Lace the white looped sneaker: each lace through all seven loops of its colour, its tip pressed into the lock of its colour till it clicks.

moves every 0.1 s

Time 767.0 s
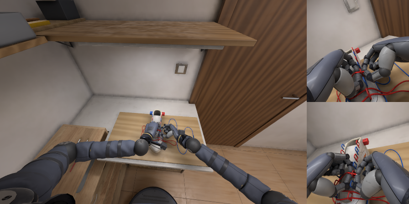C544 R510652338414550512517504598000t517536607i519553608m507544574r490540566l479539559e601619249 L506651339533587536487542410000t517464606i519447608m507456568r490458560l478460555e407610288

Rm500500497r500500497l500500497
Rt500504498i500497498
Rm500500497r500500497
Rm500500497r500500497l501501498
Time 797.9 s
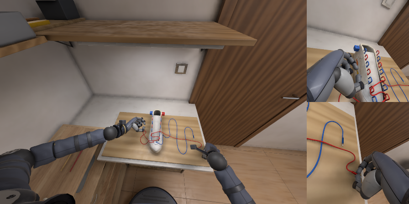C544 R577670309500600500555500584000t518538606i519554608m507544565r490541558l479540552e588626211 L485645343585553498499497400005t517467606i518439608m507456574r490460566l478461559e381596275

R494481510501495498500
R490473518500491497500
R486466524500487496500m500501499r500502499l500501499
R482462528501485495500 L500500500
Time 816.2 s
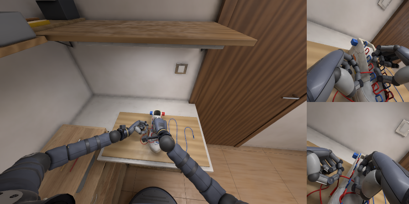C544 R499648345477588541502458591005t517532606i518562608m507544574r490540566l478539559e567633248 L489654344592537492491500400000t518463606i520451607m506456567r490458559l478459554e389605275

Lt500496498m500499499
Li501504498l501500499
Lr500499499
Lm500500499
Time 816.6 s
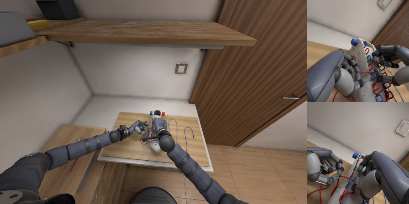C544 R499648345477588541502458591005t517532606i518562608m507544574r490540566l478539559e567633248 L489654344592537492491500400000t518463606i520451607m506455566r490458559l479459553e389605276

Lt500495498
Li500504497m500500499r499500499l500499499
Lm500500499
hold
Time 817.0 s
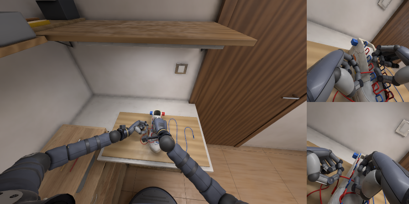C544 R499648345477588541502458591005t517532606i518562608m507544574r490540566l478539559e567633248 L489654344592537492491500400000t518463607i520451608m506455565r490458558l479459552e389605275

Lt500494497m500500499r500499499
Ll500500499
Li501505497
Lm500500499r500500499
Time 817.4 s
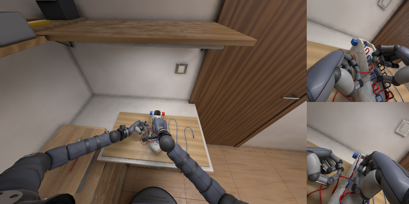C544 R499648345477588541502458591005t517532606i518562608m507544574r490540566l478539559e567633248 L489654344592537492491500400000t518463607i521451608m506455564r490457557l478458551e389605275

hold
Lt500494497
hold
hold
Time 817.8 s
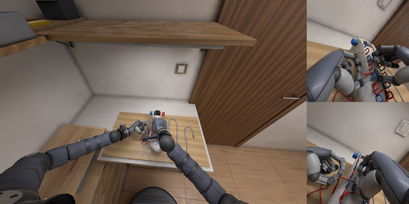C544 R499648345477588541502458591005t517532606i518562608m507544574r490540566l478539559e567633248 L489654344592537492491500400000t518463607i523451608m506455563r490457556l478458551e389605275

hold
hold
hold
Lm500499500
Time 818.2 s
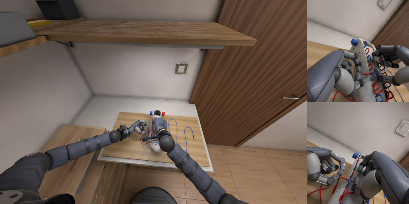C544 R499648345477588541502458591005t517532606i518562608m507544574r490540566l478539559e567633248 L489654344592537492491500400000t518463607i523451608m506455563r490457556l478458551e389605275

hold
hold
R501499500
R501497500
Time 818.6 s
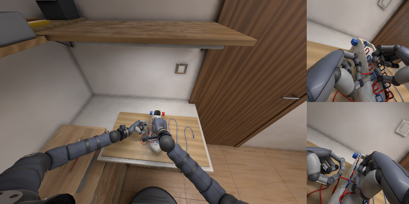C544 R499648345477588541502458591005t517532606i518562608m507544574r490540566l478539559e567633248 L489654344592537492491500400000t518463607i523451608m506455563r490457556l478458551e389605275

R502494500
R504491499500500501500
R506489498501501503500 L500499500
R507488498501501505500 L500498500
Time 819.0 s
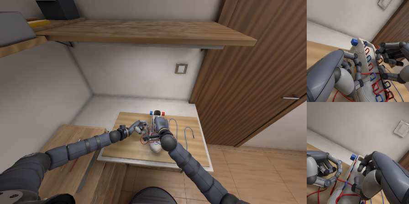C544 R501644345475588541503458591005t517532606i518562608m507544574r490540566l478539559e569632248 L489654344592537492491500400000t518463607i523451608m506455563r490457556l478458551e389605275

R508488497502502508500 L500496500
R509488496503503511500 L499493500
R510489495504504515500 L498489500
R511490495505504517500 L498485500500500501500
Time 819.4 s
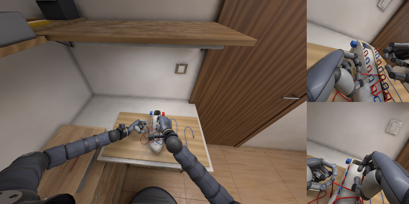C544 R504639344463581546514456589005t517532606i518562608m507544574r490540566l478539559e571633242 L489652344592537492491500400000t518463607i523451608m506455563r490457556l478458551e388603276

R511490495505504517500 L499482500
R511491495505504517500e501501477 L499480501
R511491495505505517500 L499479500
R510491495504504517500 L499477501500500501500
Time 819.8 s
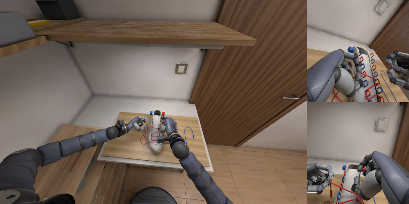C544 R508634342448566554531455584005t517532606i518562608m507544574r490540566l478539559e571634231 L488643344592538492491500400000t518463607i523451608m506455563r490457556l478458551e384598277

R508491496503503517500 L500476500
R507492497503502517500 L500475500
R505494498501499517500 L502474500
R503495499499497517500 L502473500501500501500
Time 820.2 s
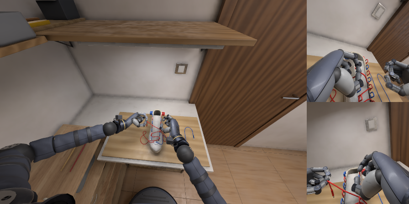C544 R510630341434549557543462582005t517532606i518562608m507544574r490540566l478539559e570634225 L489633344592539492492500400000t518463607i523451608m506455563r490457556l478458551e381592279

R502497501498494516500 L503474500
R500499502497492516500 L504475499
R498499502496491516500 L506477499
R498499502496491515500 L507478499
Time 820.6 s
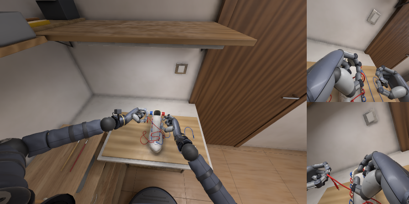C544 R510629341419534548542476588005t517532606i518562608m507544574r490540566l478539559e578632228 L490622344591540492492500400000t518463607i523451608m506455563r490457556l478458551e379587281

R498499502497491515500 L508480499
R498499502496490516500 L508482499
R498499503496490516500 L509483499e502489510
R498500503496490515500 L510484499e502489510
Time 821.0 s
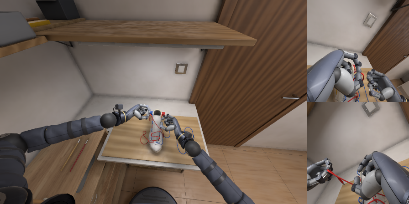C544 R508628342407516534533490594005t517532606i518562608m507544574r490540566l478539559e589628236 L494614344591540492492500400000t518463607i523451608m506455563r490457556l478458551e379583284

R497500502496491515500 L509486499e503494508
R497500502496491515500 L508489499e503497506
R497499502496491515500 L507490499e503498505
R498499502497491514500 L505493499e503499504
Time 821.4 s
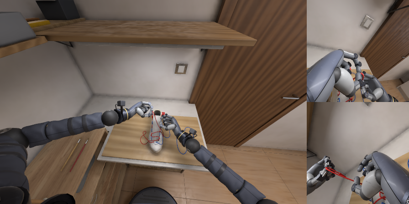C544 R507627342402496521521502598005t517532606i518562608m507544574r490540566l478539559e596623245 L497609343591540492491500400000t518463607i523451608m506455563r490457556l478458551e380581287

R498500502497492512500 L504496500e502500503
R498500502497493510500 L503497500e501500502
R498500501498495507500 Le501500501
R499500500499497505500 L500499499500500501500
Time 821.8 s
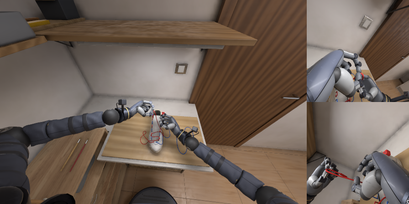C544 R506626342402481512510508599005t517532606i518562608m507544574r490540566l478539559e599619253 L498607343591540492491500400000t518463607i523451608m506455563r490457556l478458551e381581288

hold
hold
L500500500
hold
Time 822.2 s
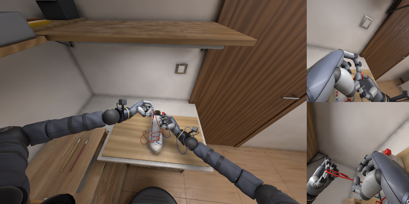C544 R506626342403479511509509599005t517532606i518562608m507544574r490540566l478539559e599619254 L498607343591541492491500400000t518463607i523451608m506455563r490457556l478458551e381580288

hold
hold
hold
R497498501498500500500
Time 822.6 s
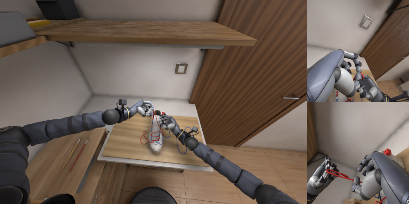C544 R506626342403479511509508599005t517532606i518562608m507544574r490540566l478539559e599619254 L498608343591541492491500400000t518463607i523451608m506455563r490457556l478458551e381580288

R495496503496500501500
R492493504495500501500
R490492505494500500500
R489493504496500500500
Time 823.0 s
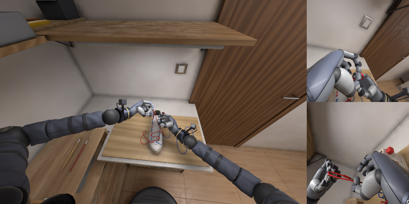C544 R503624344403480512509516598005t517532606i518562608m507544574r490540566l478539559e598619255 L498607343591541492491500400000t518463607i523451608m506455563r490457556l478458551e381580288

R490497502498500500500
R490499498
R491500496
R494500496
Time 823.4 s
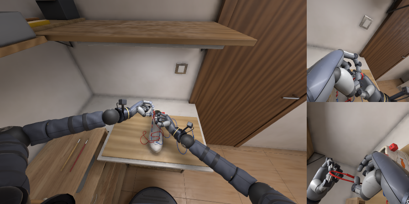C544 R498623344403480512509517598005t517532606i518562608m507544574r490540566l478539559e595621255 L498608343591541492491500400000t518463607i523451608m506455563r490457556l478458551e381580288

R496500497
hold
R499500500
hold
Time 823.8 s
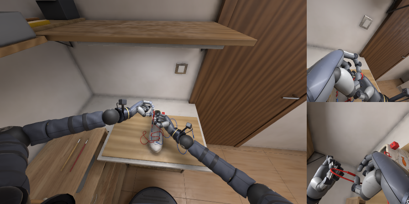C544 R497623343403480512509517598005t517532606i518562608m507544574r490540566l478539559e594622255 L498607343591541492491500400000t518463607i523451608m506455563r490457556l478458551e381580288

hold
hold
hold
R499500499
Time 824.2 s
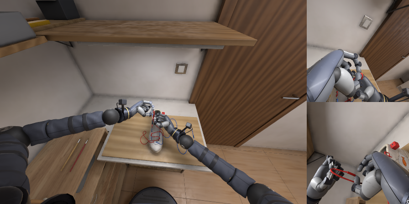C544 R497623343403480512509517598005t517532606i518562608m507544574r490540566l478539559e594622255 L498607343591541492491500400000t518463607i523451608m506455563r490457556l478458551e381580288

R498500499
R496500500
R496500500
R496500500
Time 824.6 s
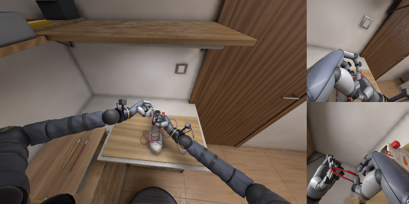C544 R496623343403480512509517598005t517532606i518562608m507544574r490540566l478539559e593622255 L498607343591541492491500400000t518463607i523451608m506455563r490457556l478458551e381580288

hold
R498500500
hold
R500499499
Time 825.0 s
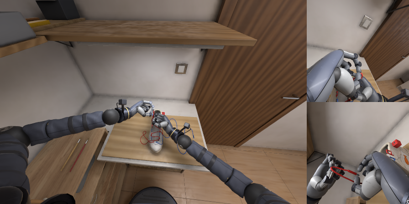C544 R495623343403480512509517598005t517532606i518562608m507544574r490540566l478539559e592623255 L498607343591541492491500400000t518463607i523451608m506455563r490457556l478458551e381580288

hold
hold
R500500500
hold
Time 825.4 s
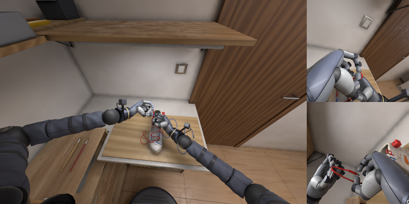C544 R495623343403480512509517598005t517532606i518562608m507544574r490540566l478539559e592623255 L498607343591541492491500400000t518463607i523451608m506455563r490457556l478458551e381580288

Rt500504500i500496500
Rt500505500i500495500
R500500500i501495500
Ri501495500
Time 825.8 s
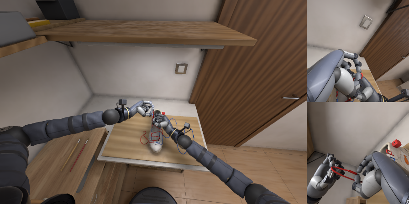C544 R495623343403480512509517598000t517537606i518558608m507544574r490540566l478539559e592623255 L498608343591541492491500400000t518463607i523451608m506455563r490457556l478458551e381580288

Ri501495500
Rt500501500i500495500
Rt500502500i500495499
Rt500500499i500497499r500500499
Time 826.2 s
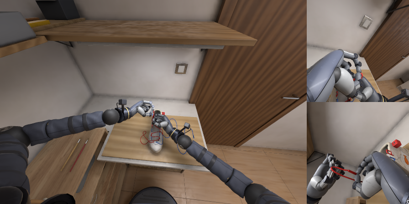C544 R495623343403480512509517598000t517537607i519553609m507544574r490540566l478539559e592623255 L498607343591541492491500400000t518463607i523451608m506455563r490457556l478458551e381580288

Rt501503498i501496497m500500498r500500497l501501498
Ri501496498m500500497
Ri501496498m500500497r500500497l501500497
Rm500500497r500500497l500500498
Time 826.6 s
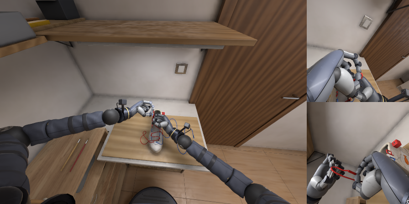C544 R495623343403480512509517598000t518537606i519551608m507544571r490541563l479540557e592623255 L498607343591541492491500400000t518463607i523451608m506455563r490457556l478458551e381580288

Rm500500497r500500497l500500498
Rm500500497r500500497l500500498
Lt500496498i497501498m500501502r500501502l500501501
Rm500500498r500501498l500501498 Lt500501499i496494499m500502507r500503504l500501503
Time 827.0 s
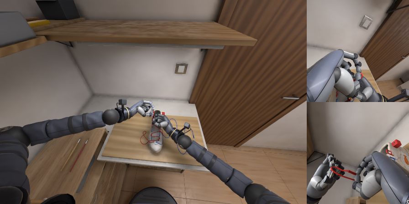C544 R495623343403480512509517598000t518537606i520551608m507544568r490540560l479539555e592623255 L498607343591541492491500400000t518463607i523451608m506455563r490457556l478459551e381580288

Lt500505500i496488500m500501507r500502508l501503506
Li497488501m500502508r500501507l501502507
Li498492501m500500506r500500505l501501505
hold
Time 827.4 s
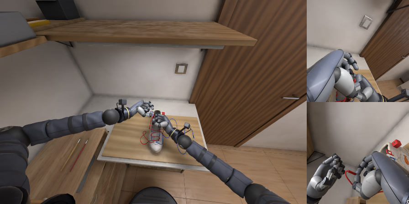C544 R495623343403480512509517598000t518537606i520551608m507544567r490541559l479541553e592623255 L498607343591541492491500400004t518467606i518439608m507457573r490460565l479461558e381580288

Lr500500502l500500501
Lr500500501l500500501
hold
L498499500
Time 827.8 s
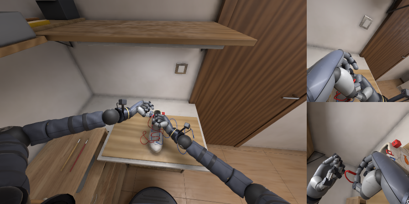C544 R495623343403480512509517598000t518537606i520551608m507544567r490541559l479541553e592623255 L498607343591541492491500400005t518468607i518438608m507457574r490460566l478461560e381580288

L493497501i500501500
L488494501
L485493501
R500500500500500498500 L485494501
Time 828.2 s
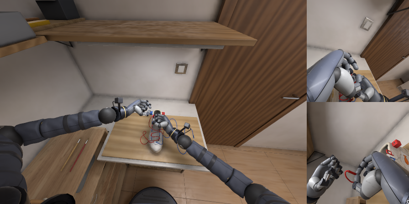C544 R495623343403480512509517598000t518537606i520551608m507544567r490541559l479541553e592623255 L494606344591541492491500400005t518468607i518439608m507457574r490460566l478461560e378577286

R500500500501500493500 L487499501
R500499500502501488500 L491505500500500501500
R500499500502502484500 L493511500
R500500499503502482500 L495513500499499502500
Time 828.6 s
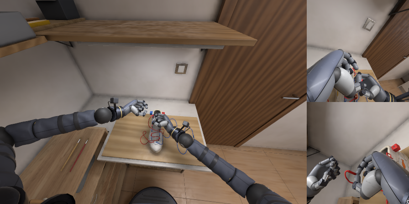C544 R495623343401495514513514598000t518537606i520551608m507544567r490541559l479541553e593622255 L489607344591542492492500400005t518468607i518439608m507457574r490460566l478461560e376575284

R500500499503501481500 L495514499
R500500500503501481500e506494508 L496514499500499502500
R499500500503502481500 L496515500500499502500
R499499500503502482500 L496515500
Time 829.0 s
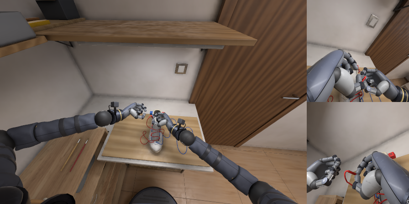C544 R495624343404522516518505598000t518537606i520551608m507544567r490541559l479541553e595620257 L488613344589544494493499400005t518468607i518439608m507457574r490460566l478461560e376577282

R498499499502501482500 L496515500500499501500
R498500499502501481500 L496514499500499502500
R498501499503502481500e499494514 L495514499499499502500
R499500500503502482500 L495514500500499502500
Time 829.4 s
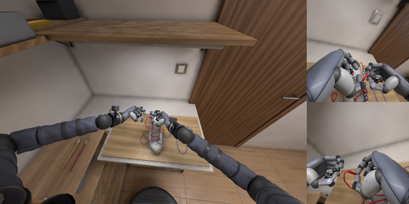C544 R495625343414546520520496598000t518537606i520551608m507544567r490541559l479541553e595618261 L486620343589546494494498400005t518468607i518439608m507457574r490460566l478461560e376580281

R498500500503501482500 L495515500500499502500
R498500499503501481500 L496515499500499502500
R498500499503502481500 L496515500500499502500
R497501499502502482500 L496514500499499502500
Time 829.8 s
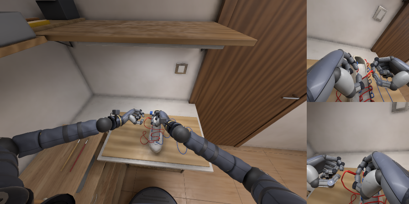C544 R495626343430567524520486597000t518537606i520551608m507544567r490541559l479541553e592617268 L484626344587549496496498400005t518468607i518439608m507457574r490460566l478461560e376583279

R497501500502501482500 L495514500499499502500
R497501500503501481500 L496514499
R498504500503502481500e486496517 L496515499500499502500
R497507499503502482500e485497516 L496515499
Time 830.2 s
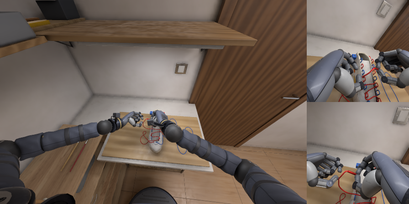C544 R495628343451582529517477596000t518537606i520551608m507544567r490541559l479541553e586616275 L482633343586551496497497400005t518468607i518439608m507457574r490460566l478461560e376585278

R497510499503502482500e484498514 L496514499500499502500
R497513499502501481500 L496514500
R497514500502501481500 L496514500500499502500
R497514500503502481500 L498513499
